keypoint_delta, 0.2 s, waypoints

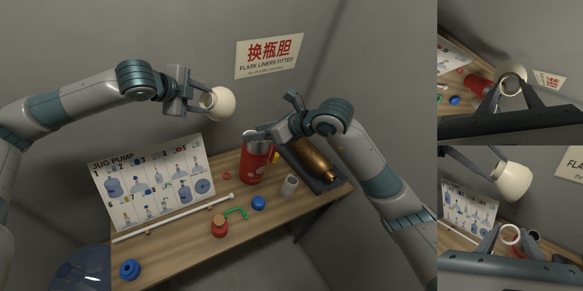R 116 418 473, -53 65 54, 72 1 69, 59. L -41 332 541, 52 57 64, 11 -78 61, 56. Base. Camera 765, 0 71 70, 100 0 0

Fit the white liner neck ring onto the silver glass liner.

R527509550516499526518498505 L500500500498508494501492506 B500500500
